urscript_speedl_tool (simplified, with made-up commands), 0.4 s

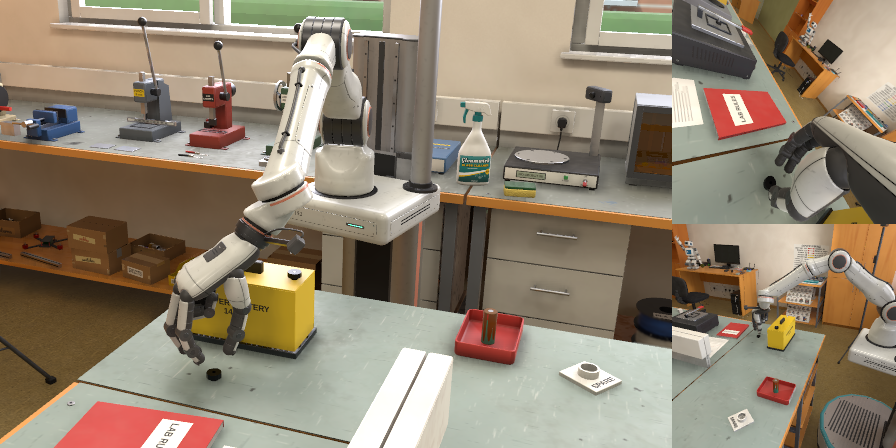R -194 624 1136, 1 100 0, -93 1 -37, 33, tips 21 40 177, 34 94 178, 8 94 178, -14 57 94, -30 56 84. Base. Camera 686, 1 33 94, 100 -2 0

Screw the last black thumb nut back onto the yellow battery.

speedl(in_tool([0.000, 0.001, 0.008, 0.01, -0.01, -0.01]), a=5)
rq_move(194)
set_thumb([0.000, 0.000, 0.000])
set_index([0.000, 0.000, 0.000])
set_middle([0.000, 0.000, 0.000])
set_ring([0.000, 0.000, 0.000])
set_little([0.000, 0.000, 0.000])
set_base([0.000, 0.000, 0.000])
